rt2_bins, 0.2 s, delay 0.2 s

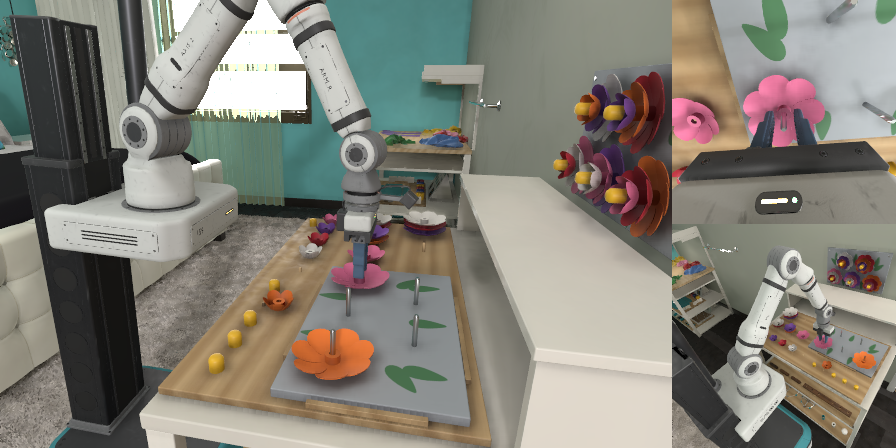R 575 -102 818, 0 0 -100, -4 -100 0, 27. Base. Camera 647 -823 1148, -16 94 -32, 99 17 1

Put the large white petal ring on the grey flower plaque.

0 136 153 140 128 128 128 193 128 128 128
